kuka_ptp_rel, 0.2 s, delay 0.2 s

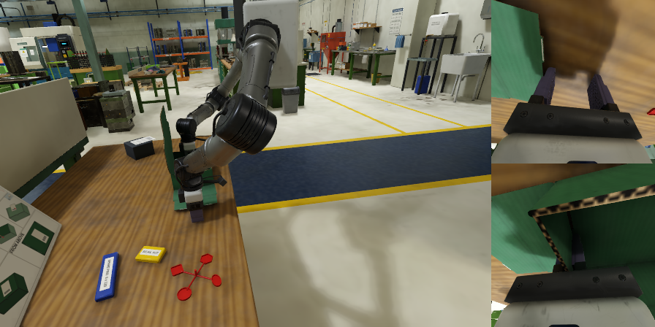R joints 37 24 -79 97 41 -84 58, 381 -60 819, 0 0 -100, -23 97 0, 3. L joints 13 69 -63 114 46 -59 64, 278 375 818, 1 -2 -100, -23 97 -2, 56. Torso joints 471. Base. Camera 77 1099 1332, 3 -90 -43, -100 -1 -6

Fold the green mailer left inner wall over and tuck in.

R: PTP_REL {A1 -0.01, A2 -0.07, A3 0.00, A4 -0.05, A5 -0.01, A6 0.01, A7 0.02}
R: GRIP(0.0)
L: PTP_REL {A1 0.34, A2 -0.98, A3 -0.10, A4 0.04, A5 -0.71, A6 -1.62, A7 0.63}
